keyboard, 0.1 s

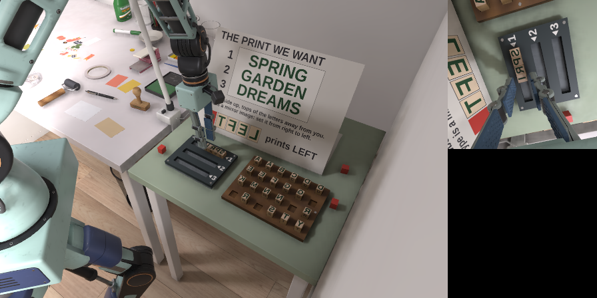R -54 613 654, 9 99 -6, -55 0 -84, 28. Base. Camera 673, 0 71 70, 100 1 0

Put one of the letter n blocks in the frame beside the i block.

> d8 r1 s9 j1
